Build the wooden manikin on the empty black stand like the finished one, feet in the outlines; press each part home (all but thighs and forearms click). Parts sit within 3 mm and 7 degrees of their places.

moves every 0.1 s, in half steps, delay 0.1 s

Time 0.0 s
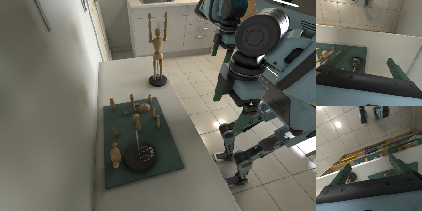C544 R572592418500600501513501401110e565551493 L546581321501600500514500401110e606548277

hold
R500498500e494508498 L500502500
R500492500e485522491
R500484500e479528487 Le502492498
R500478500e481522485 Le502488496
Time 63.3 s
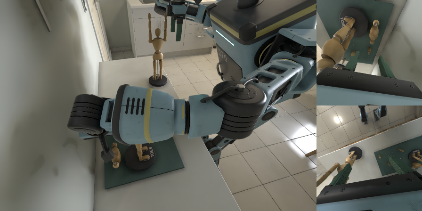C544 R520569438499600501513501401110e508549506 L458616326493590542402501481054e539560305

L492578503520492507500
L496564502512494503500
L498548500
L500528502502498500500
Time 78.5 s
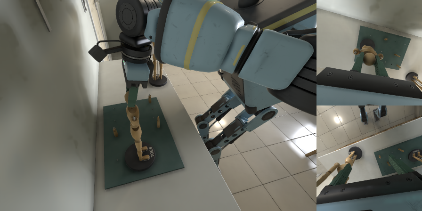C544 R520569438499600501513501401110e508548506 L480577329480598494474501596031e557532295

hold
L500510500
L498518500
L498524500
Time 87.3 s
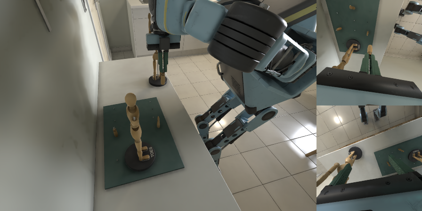C544 R520569438500600501513501401110e508549506 L504579373503598479599500512005e538528319

L494462405500536500500
L484464403498536500500
L476468402498536500500
L470470404498534500500
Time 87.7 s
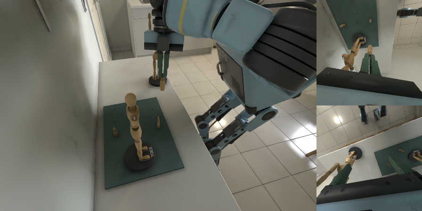C544 R520569438499600501513501401110e508549506 L502570350497598479598500482005e551528302

L464472406500532500500e534508466
L456476409500530500500
L449480415498528500500
L449486427498524500500
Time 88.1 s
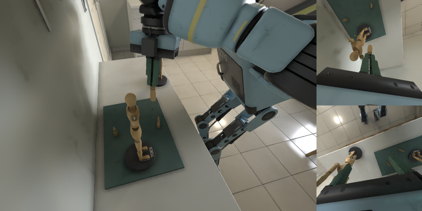C544 R520569438499600501513501401110e508549506 L493565330493598481592499460005e556530296

L452492439500518502500
L457500451500514502500
L466506464498510500500
L479506481
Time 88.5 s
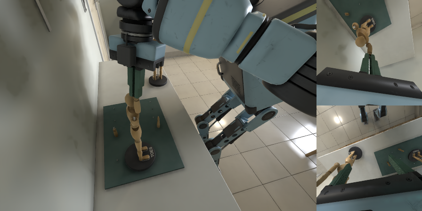C544 R520569438499600501513501401110e508549506 L485564320490598482587499451005e556532296

hold
hold
hold
L500502502
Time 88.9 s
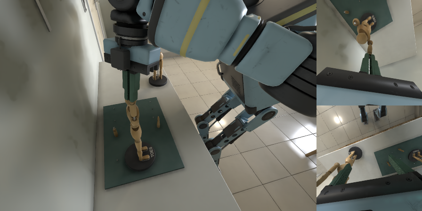C544 R520569438499600501513501401110e508549506 L483565318490598481587499450005e555532296

L500506504
L500510502
L500512500
L500514500
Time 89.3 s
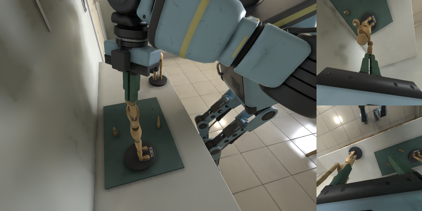C544 R520569438499600501513501401110e508549506 L483567319490598481587499450005e555533296

L500516500
hold
hold
hold
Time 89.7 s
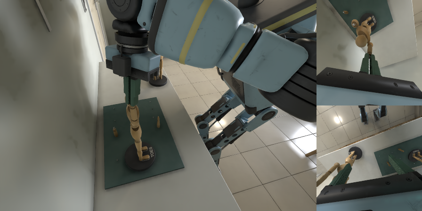C544 R520569438499600501513501401110e508549506 L483569319490598481587499450005e555534295

L500510500
L500520498
L500526496
L498532496
L498534498
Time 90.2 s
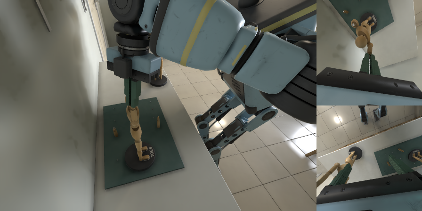C544 R521569438499600501513501401110e508549506 L483570318489598481587500450005e555535295

hold
hold
L498510502
L498494504
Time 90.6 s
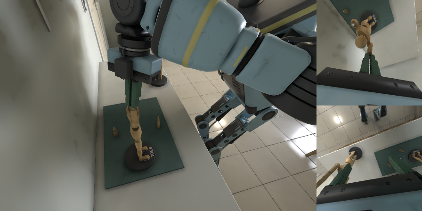C544 R521569439499600501513501401110e508549506 L483570318489597481587500450005e555535295

L498492504e502488504
L500492502
hold
hold
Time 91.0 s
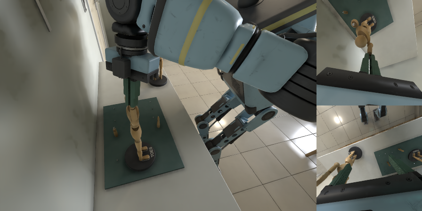C544 R520569438499600501513501401110e508548506 L483570319491598481587499450005e555534295

L500492500500500502510
hold
L502496502500500500500
hold
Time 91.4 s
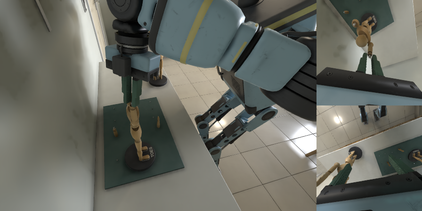C544 R520569438499600501513501401110e508548506 L483568319490598481587500450015e555533295

hold
L500502498
hold
hold
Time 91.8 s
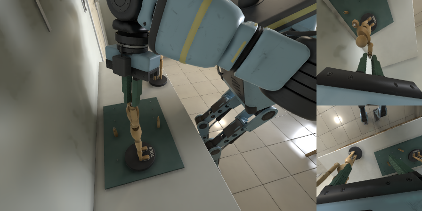C544 R520569438499600501513501401110e508548506 L483569319490598481587499450015e555533295

hold
L500478500
L498458500500500500506
L490458499
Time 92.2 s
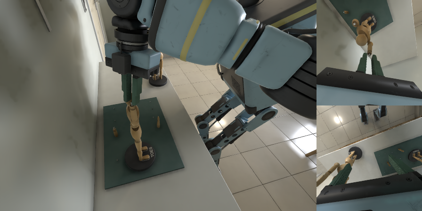C544 R520569438499600501513501401110e508548506 L483564318490598481587500450021e555532296

L480476499
L454504497498498500500
L430532496498494502500
L420556503496490502500
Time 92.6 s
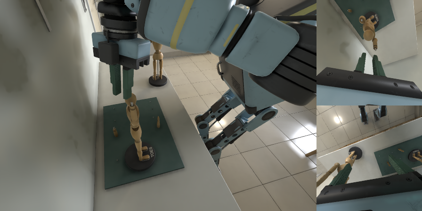C544 R520569438499600501513501401110e508548506 L474564318490598481588499452021e548531302

L419566511496488502500
L425572519494486504500
L432576526494484506500
L442580534494482504500
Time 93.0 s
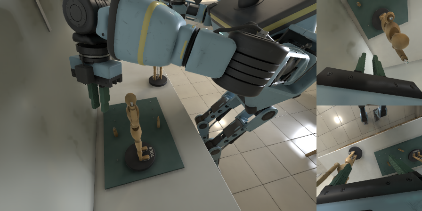C544 R520569438499600501513501401110e508548506 L458579321491597476592499461021e536538314

L449582541494482504500
L459584550492482503500
L469584552492480503500
L478584557492480503500
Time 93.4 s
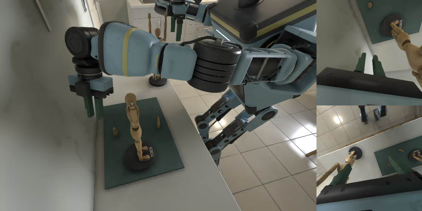C544 R520569438499600501513501401110e508548506 L449597331493595469597499475021e527547328

L484582559492482503500
L492584564494482502500
L498582564494482502500
L504582560494484502500
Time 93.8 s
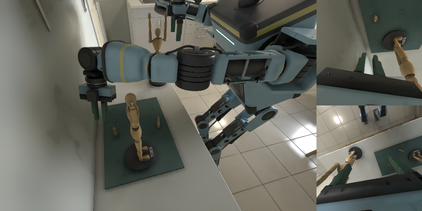C544 R520569438499600501513501401110e508548506 L447615344497593464599499489021e522557341

L508580557494486502500
L511576547496488500500
L510568535496490500500
L507560520496492502500
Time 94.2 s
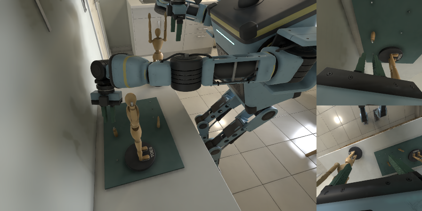C544 R520569438499600501513501401110e508548506 L449631355500592460600499498021e521567352

L503550508
L500528500500498500500
hold
L500500502
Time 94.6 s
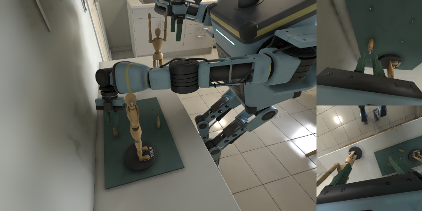C544 R520569438499600501513501401110e508548506 L449638356500591459600500500021e521571356

hold
L500502500
L500510498
L500520500
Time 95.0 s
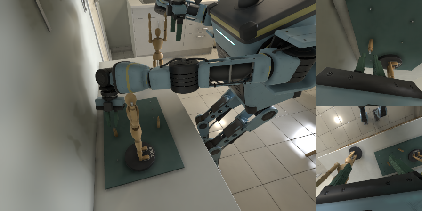C544 R520569438499600501513501401110e508548506 L449639356500591459600500500021e521571356

L500522500
L500520500
L502512500
hold
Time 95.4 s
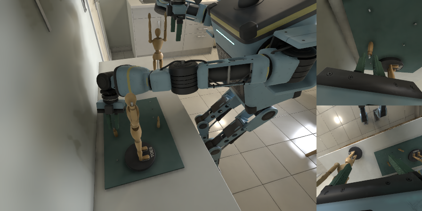C544 R520569438499600501513501401110e508549506 L450643356501591459600500500021e521574357

hold
L498500500500500500479
hold
L500500502
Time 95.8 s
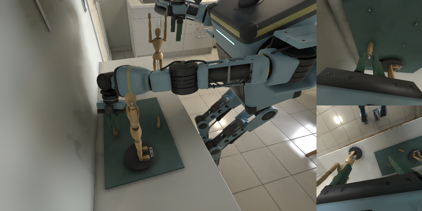C544 R520569438499600501513501401110e508548506 L449643356500591459600500500006e521574358

hold
hold
hold
L500478500500502500500
L500454500500506498500
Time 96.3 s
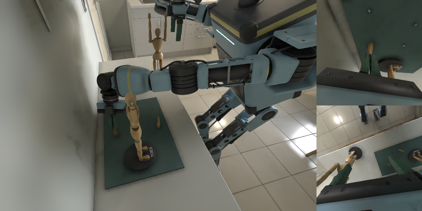C544 R520569438499600501513501401110e508549506 L450643356500591459600499500005e521573356

L502432502500514500500
L506422504500524500500
L509412509500530500500
L515412513500534498500e509430446
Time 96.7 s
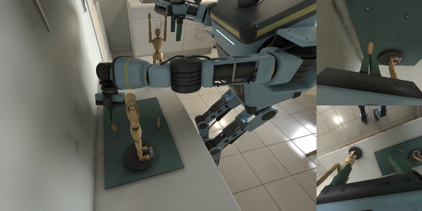C544 R520569438499600501513501401110e508549506 L450627357495591459599500487005e521561345

L521418517500536498500
L525424518500536500500
L525428518500536500500
L527432518500536500500
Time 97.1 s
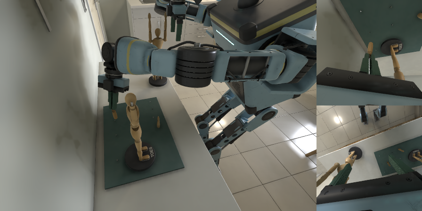C544 R520569438499600501513501401110e508549506 L454610360484591462592500461005e525548334

L529438518500536498500
L529438518500536498500
L531440516500536500500
L533440512500536500500
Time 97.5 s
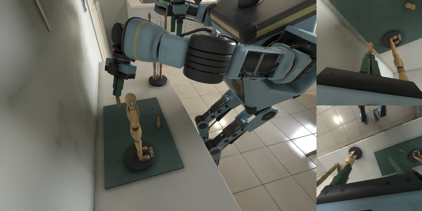C544 R520569438499600501513501401110e508549506 L460596364475591468578499437005e529540326

L534442508500536500500
L534442506500536498500
L536440502500536498500
L536440494500536500500
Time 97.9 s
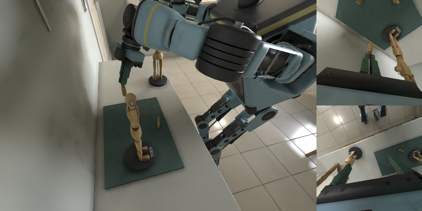C544 R520569438499600501513501401110e508549506 L468583366467591476558499419005e535533318

L535440484500536500500e541474454
L534442474500536500500
L528444462500536500500
L523448447500536498500
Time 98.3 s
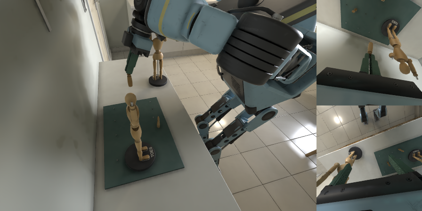C544 R520569438499600501513501401110e508549506 L474572363462591484537500407005e542530311

L514454433500536498500
L507464424500534500500
L499476426500528500500
L494490437500522500500
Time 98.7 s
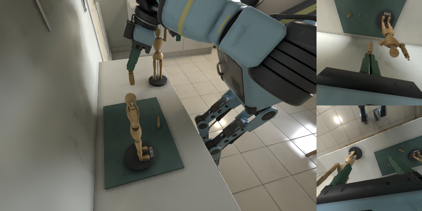C544 R520569438499600501513501401110e508549506 L478561347460591497509500400005e554532297

L493512459498514500500
L495526482e509510489
L498522494e506506492
Le502500498
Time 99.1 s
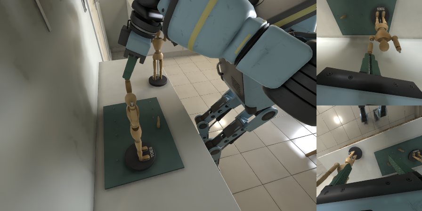C544 R520569438499600501513501401110e508549506 L477564340460592499500499400005e557535294

hold
hold
L500504502
L498508502
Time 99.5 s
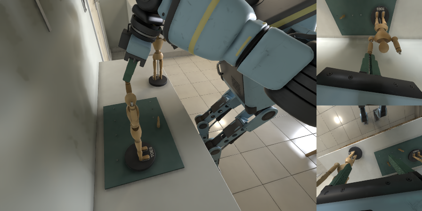C544 R520569438499600501513501401110e508549506 L477565340460592499500499400005e557535294

L498510500
L500512500
L500514500
L500516500
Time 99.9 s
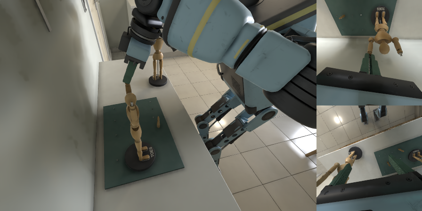C544 R520569438499600501513501401110e508549506 L477567340460592499501499400005e557536293

hold
hold
hold
L500510500
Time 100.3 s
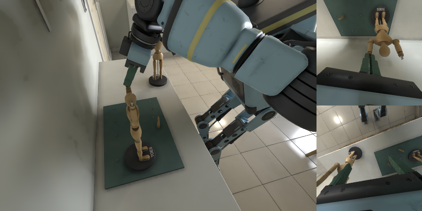C544 R520569438499600501513501401110e508549506 L477569340460592499500499400005e557537293

L498520502
L496524502
L496532502
L496534500
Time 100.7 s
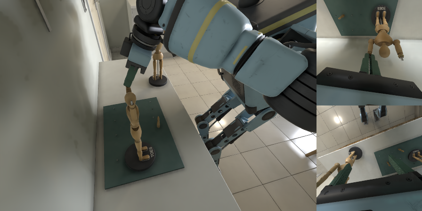C544 R521569439499600501513501401110e508549506 L476570341458591499500499400005e557537293

hold
hold
L500512494
L502496494
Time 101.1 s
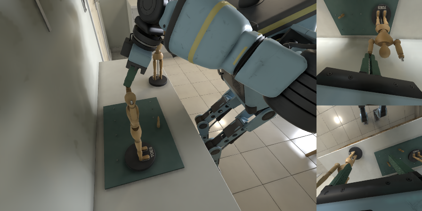C544 R521569439499600501513501401110e508549506 L477570340458591499500499400005e557537293

L500494496
hold
hold
hold
